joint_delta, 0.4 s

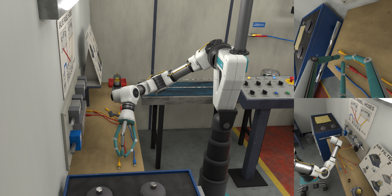R joints 52 17 -62 88 -107 59 -30, 502 234 913, 7 72 -69, -8 -69 -72, 16, tips 0 -18 199, 11 6 199, -12 6 199. Torso joints 390. Base. Camera 427 1265 1656, -2 -91 -41, -100 0 4

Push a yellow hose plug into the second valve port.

R500495500488502497490501i500500500m500500500 B500500500
